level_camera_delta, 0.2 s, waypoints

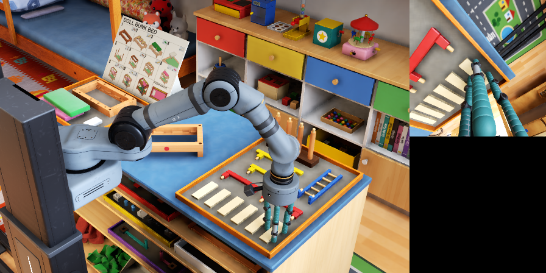R 216 1084 1129, 0 100 0, 72 0 -69, 43. Base. Camera 1106, 0 55 83, 100 -1 0

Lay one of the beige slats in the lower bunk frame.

R499476505500499500490 B500500500
